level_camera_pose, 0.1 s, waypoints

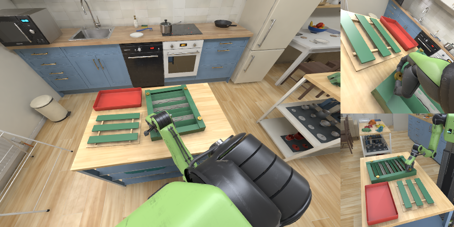R -106 598 357, 0 100 0, -55 0 83, 8, tips 12 30 106, 23 63 108, 6 44 71, -10 41 63. Base. Head -35 52. Camera 650, 0 79 62, 100 0 0
R474650339500600500445500583008t500500500i500500500m500500500r500500500 B500500500 E500500

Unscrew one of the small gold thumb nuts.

R474650340500600500445500583000t498503499i503498499m500500499
